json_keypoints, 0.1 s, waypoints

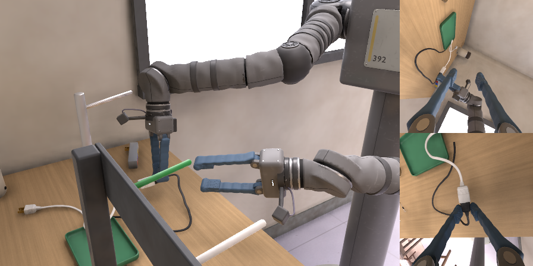R 649 -390 67, 20 17 -96, -38 -89 -24, 20. L 706 -184 177, 45 -88 -14, 30 0 95, 50. Camera 1201 241 575, -68 -60 -42, -66 75 -1
{"right": {"points": [624.9, -411.3, 182.3, 656.5, -372.4, 71.4, 641.3, -408.4, 61.8]}, "left": {"points": [651.8, -78.0, 193.7, 717.0, -183.4, 210.1, 695.7, -183.7, 143.5]}}

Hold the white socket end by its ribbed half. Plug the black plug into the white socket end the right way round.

{"right": {"points": [623.1, -410.7, 146.4, 644.7, -408.3, 27.9, 636.7, -427.9, 27.9]}, "left": {"points": [649.1, -75.6, 198.2, 714.4, -181.0, 214.5, 692.6, -181.5, 148.0]}}
